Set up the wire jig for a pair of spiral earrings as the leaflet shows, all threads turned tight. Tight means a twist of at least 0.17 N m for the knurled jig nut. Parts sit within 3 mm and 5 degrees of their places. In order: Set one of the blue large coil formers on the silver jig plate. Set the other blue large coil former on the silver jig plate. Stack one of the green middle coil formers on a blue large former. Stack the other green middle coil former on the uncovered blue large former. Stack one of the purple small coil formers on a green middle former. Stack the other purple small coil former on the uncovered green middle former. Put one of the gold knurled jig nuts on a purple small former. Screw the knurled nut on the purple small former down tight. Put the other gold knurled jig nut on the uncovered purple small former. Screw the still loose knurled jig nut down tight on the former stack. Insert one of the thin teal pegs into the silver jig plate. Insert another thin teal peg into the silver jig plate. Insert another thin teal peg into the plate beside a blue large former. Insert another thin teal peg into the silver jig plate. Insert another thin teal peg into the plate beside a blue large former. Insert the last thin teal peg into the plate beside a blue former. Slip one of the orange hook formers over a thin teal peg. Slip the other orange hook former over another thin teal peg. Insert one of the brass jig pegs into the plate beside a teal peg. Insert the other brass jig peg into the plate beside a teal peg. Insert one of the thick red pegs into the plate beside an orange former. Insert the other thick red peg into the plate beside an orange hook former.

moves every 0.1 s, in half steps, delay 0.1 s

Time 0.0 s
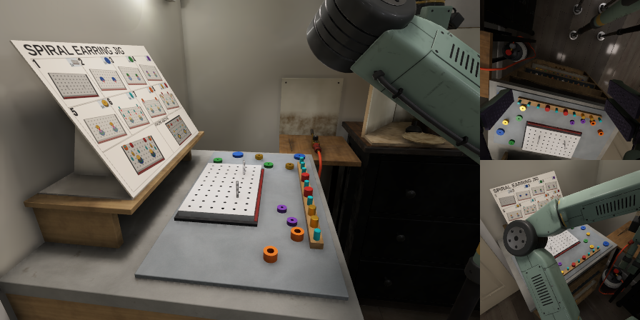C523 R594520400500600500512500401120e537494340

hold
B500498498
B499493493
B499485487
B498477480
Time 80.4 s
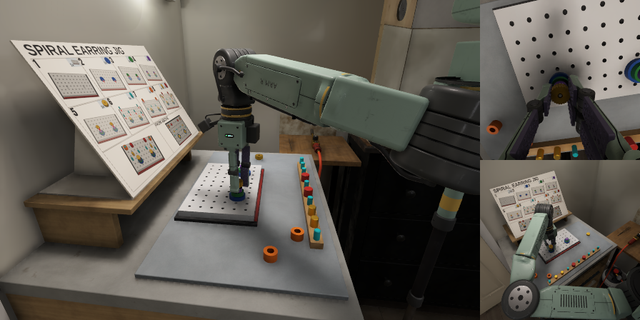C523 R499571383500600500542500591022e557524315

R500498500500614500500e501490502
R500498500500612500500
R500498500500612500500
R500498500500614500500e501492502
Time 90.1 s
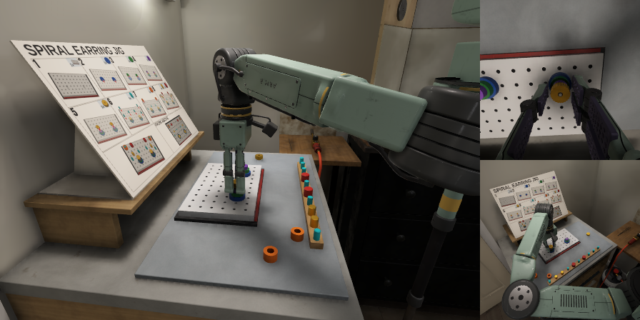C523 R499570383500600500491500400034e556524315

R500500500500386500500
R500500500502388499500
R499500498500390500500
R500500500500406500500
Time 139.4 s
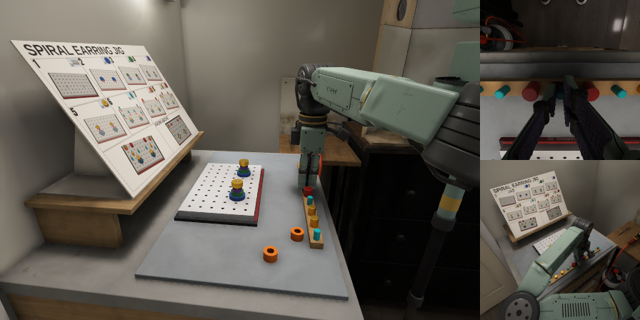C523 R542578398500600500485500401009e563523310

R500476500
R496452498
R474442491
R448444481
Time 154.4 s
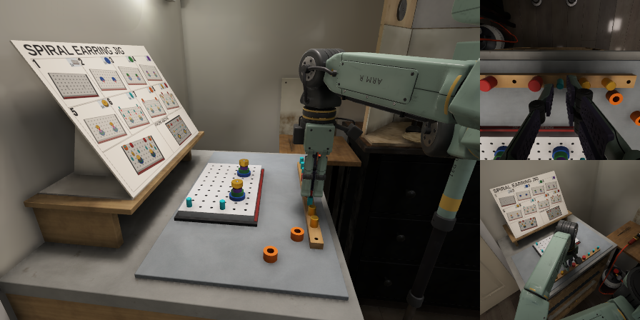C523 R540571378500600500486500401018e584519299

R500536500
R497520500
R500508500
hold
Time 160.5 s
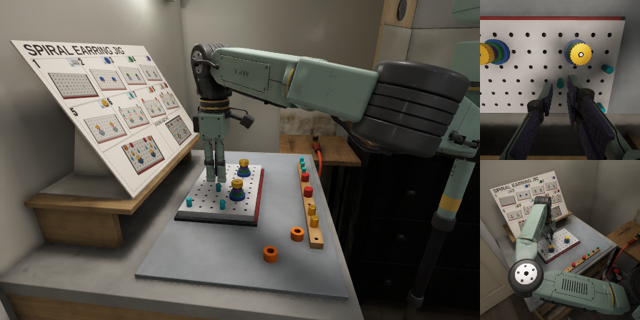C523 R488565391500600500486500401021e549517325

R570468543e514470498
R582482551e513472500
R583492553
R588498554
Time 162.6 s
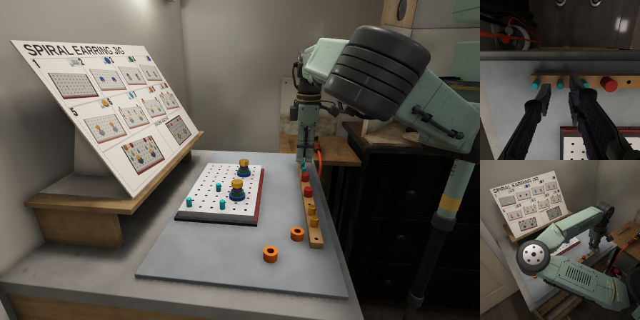C523 R547571427500600500486500401026e543510337

R500536500
R500520500
hold
hold
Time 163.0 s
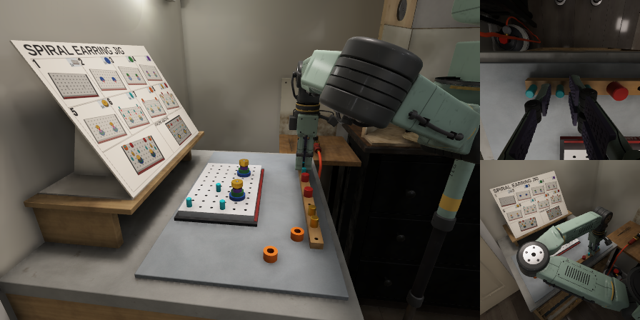C523 R547578427500600500486500401026e542513337

R500500500500500500474
hold
hold
hold
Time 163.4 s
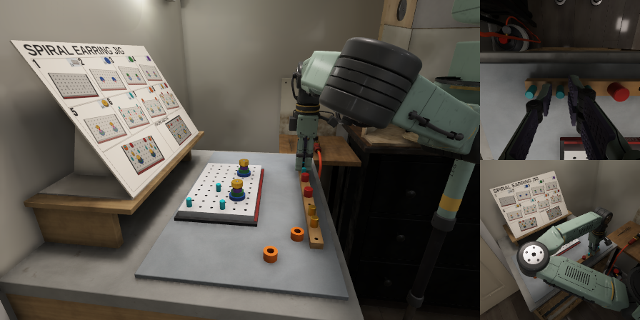C523 R547578427500600500486500401016e542513337

hold
hold
hold
hold
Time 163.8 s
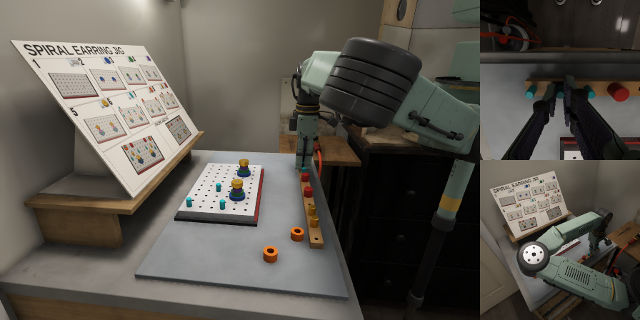C523 R547578427500600500486500401009e542513337

hold
hold
R500476500
R493456501
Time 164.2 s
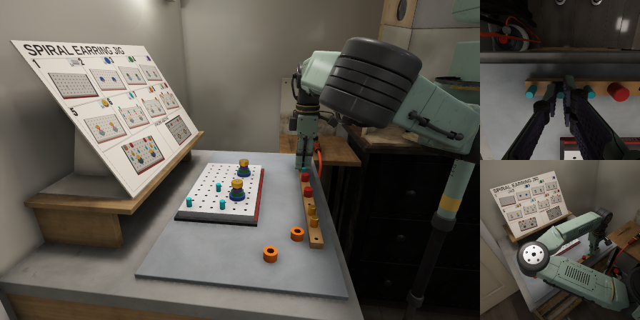C523 R547578427500600500486500401009e542512337

R460456502
R423472502
R398482502
R395490502
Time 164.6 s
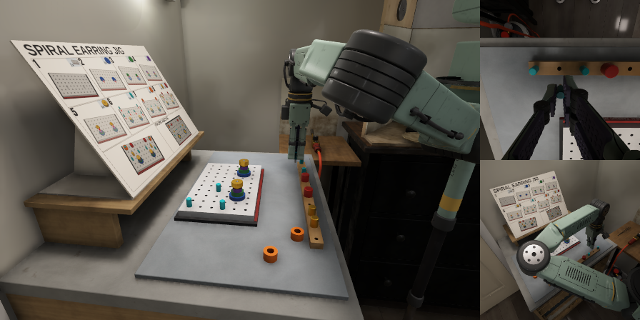C523 R535569428501600500486500401008e542512338

R393494504
R389498505
R388500503
R390502503
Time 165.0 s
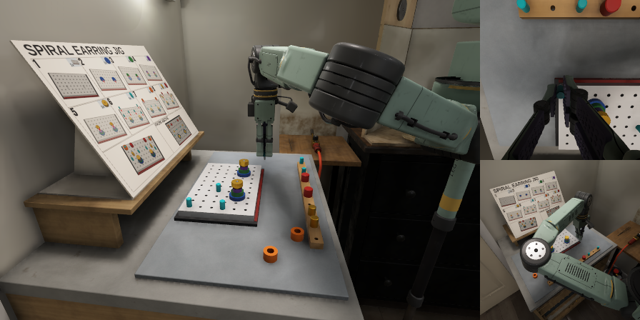C523 R512568429501600500486500401008e537515343

R392504502
R396506504
R410508502
R426512502
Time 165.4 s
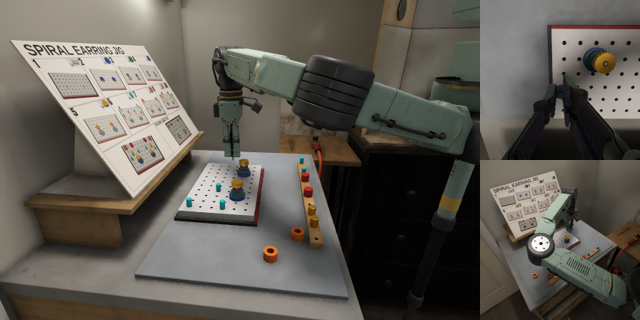C523 R492569429501600500486500401008e534517350

R447514503
R467516501
R483510501
hold
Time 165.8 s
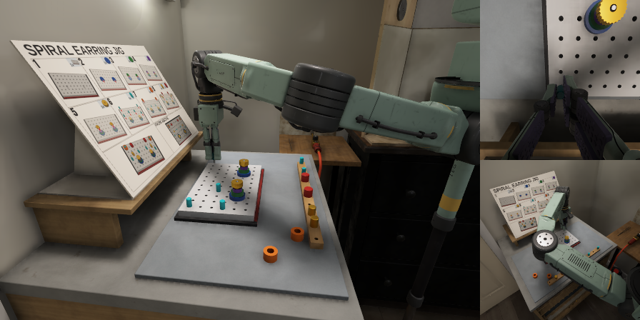C523 R480572429500600500486500401008e531520356

hold
hold
R502504499
R500508500
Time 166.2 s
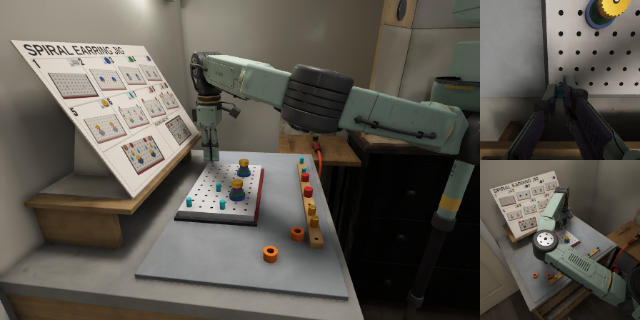C523 R480572430500600500486500401008e531520356

R500510500
R500510500
R500512500
R500512500
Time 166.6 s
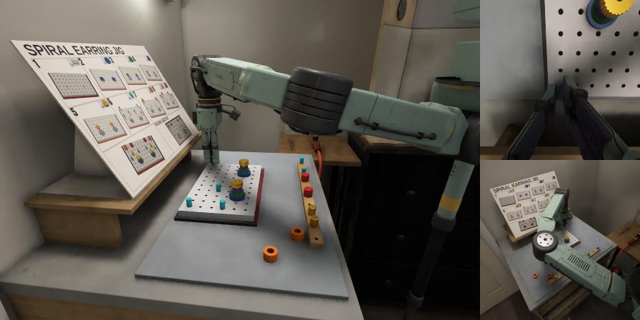C523 R480574430500600500486500401008e531521355

R500512500
R500510500
hold
hold
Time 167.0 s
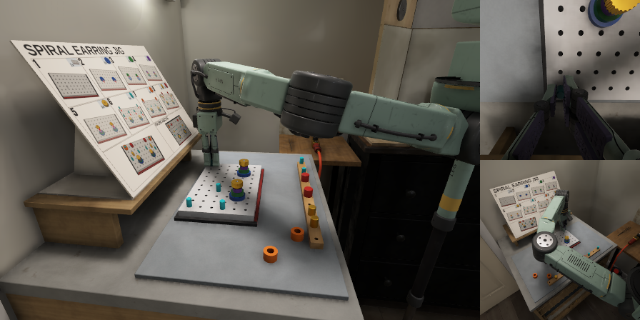C523 R480576430500600500486500401008e531522355

R500502500500500500512
hold
hold
hold
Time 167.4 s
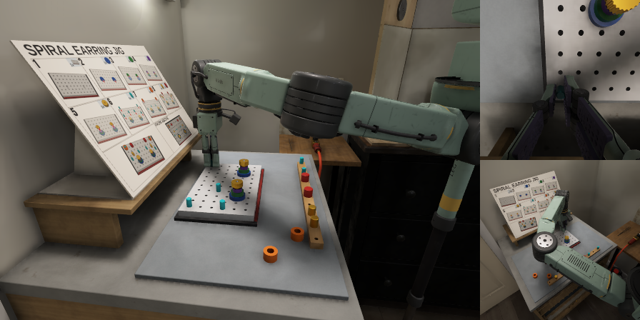C523 R480576430500600500486500401014e531522355

R500494500
R500476500
R506456500500500500505
R532452504
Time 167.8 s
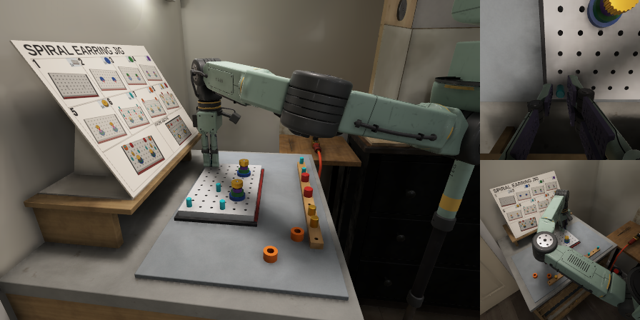C523 R480575429500600500486500401021e531522355

R563460507e516466481
R584476510
R593486511
R598494511
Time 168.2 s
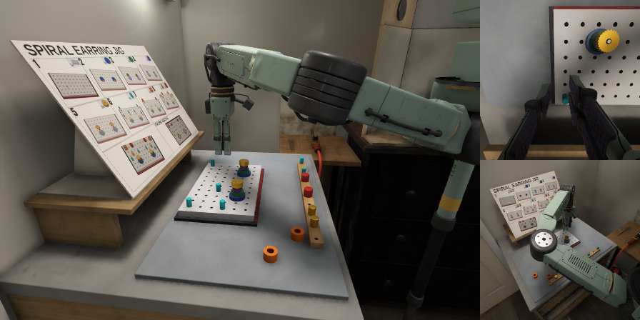C523 R491566431500600500486500401026e534515352

R598496511
R601500512
R600502513
R597506513
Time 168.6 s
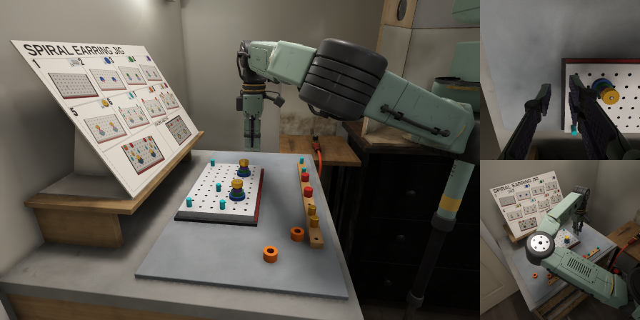C523 R515565434499600500486500401026e538511346

R597508513
R596510511
R591512509e490518506
R575514508e485528510
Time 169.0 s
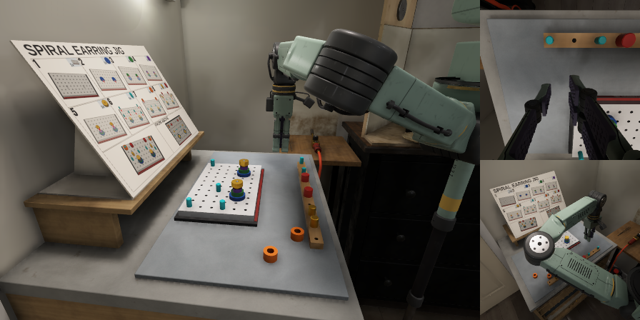C523 R533567436499600500486500401026e539510345

R559516508
R539516506
R527516504
R511510501
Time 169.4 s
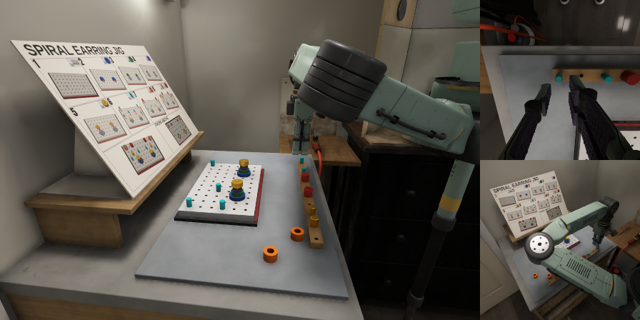C523 R547570437500600500486500401026e536513348

hold
R500500500
hold
R500504500
R500520500
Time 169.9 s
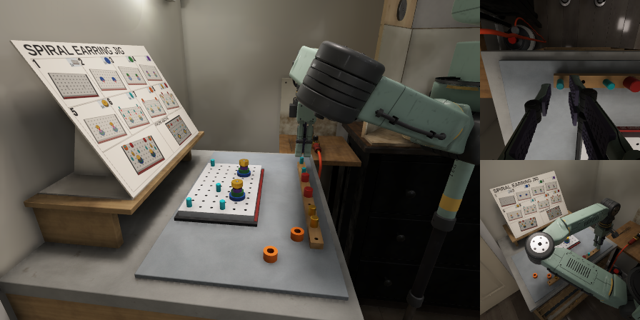C523 R548571437500600500486500401026e536513347

R500538500
R500536500
R501520502
R500508500
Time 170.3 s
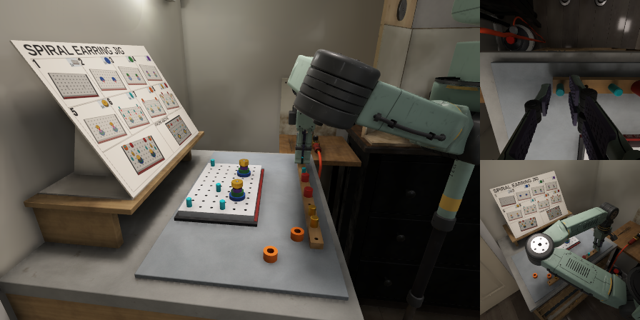C523 R548577437500600500486500401026e535516348

R500502500
hold
R500500500500502500474
hold
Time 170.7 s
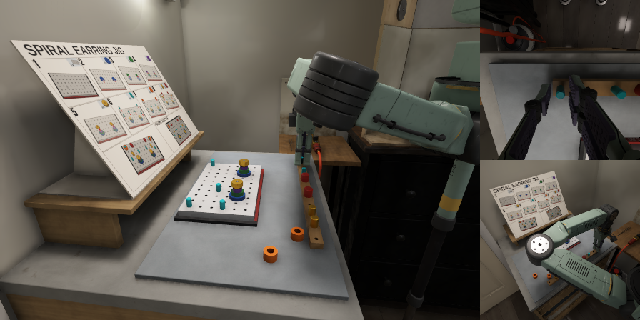C523 R548578437500600500486500401026e535516348

hold
hold
hold
hold
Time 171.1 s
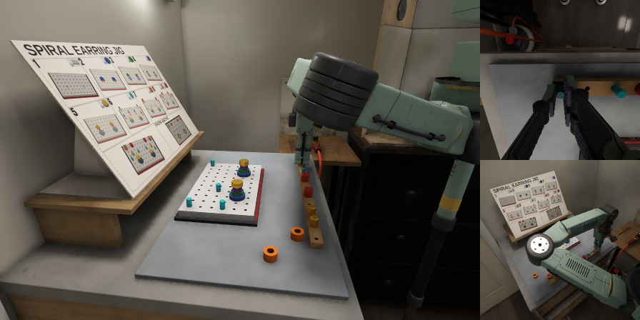C523 R548578437500600500485500401010e535516348

hold
hold
hold
hold
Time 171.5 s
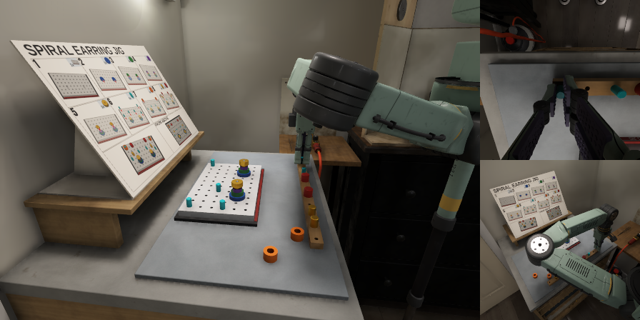C523 R548578437500600500485500401009e535516348

R500476500
R494456500
R465458493
R430470485
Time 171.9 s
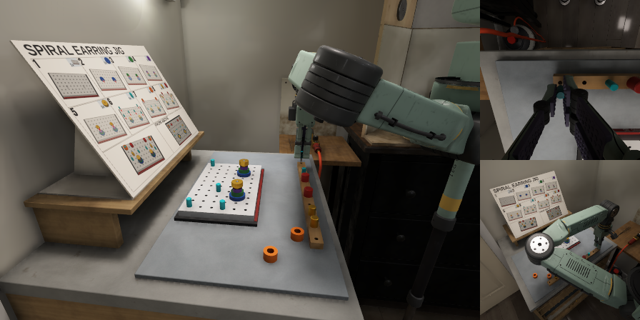C523 R545571437500600500485500401009e536514347

R408482481
R401490479
R401496479
R398500478
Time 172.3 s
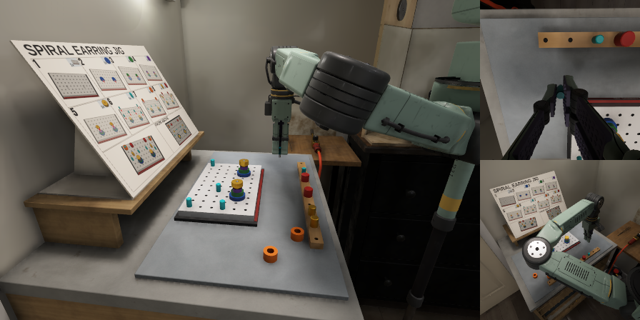C523 R527569433501600500485500401009e537516344

R402502480
R408504481
R421508483
R437510487
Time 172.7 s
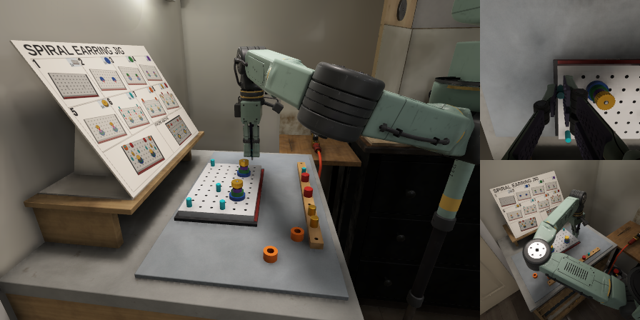C523 R505569428501600500485500401009e535520344

R457514492
R472514495
R487510497
hold
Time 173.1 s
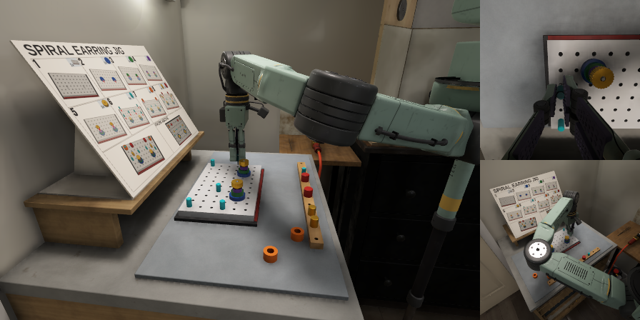C523 R498572427500600500485500401009e535522345

hold
hold
R500502500
R500506500
R500510500
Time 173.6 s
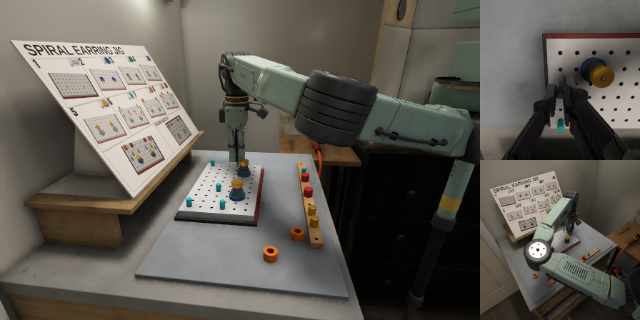C523 R498572427500600500485500401009e535522345

R500510500
R500512500
R500514500
R500512500
